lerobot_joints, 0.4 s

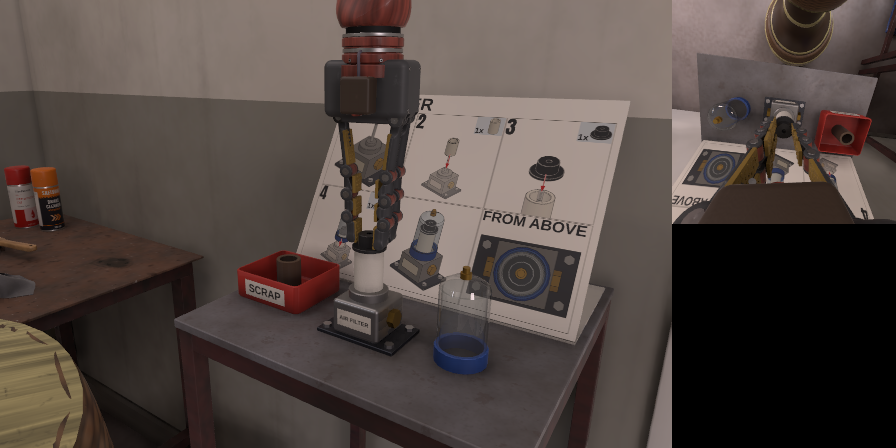R joints -14 3 34 102 0 41 164, 505 121 134, 0 0 -100, -49 87 0, 24. Torso joints 249. Camera 154 -320 305, 54 79 -29, 82 -57 0
{"j1.pos": -14.0, "j2.pos": 3.4, "j3.pos": 33.7, "j4.pos": 101.7, "j5.pos": 0.4, "j6.pos": 41.0, "j7.pos": 164.2, "grip.pos": 18, "t1.pos": 249.3}

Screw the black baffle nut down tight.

{"j1.pos": -14.1, "j2.pos": 3.5, "j3.pos": 33.7, "j4.pos": 101.7, "j5.pos": 0.2, "j6.pos": 41.1, "j7.pos": 156.3, "grip.pos": 29, "t1.pos": 249.3}
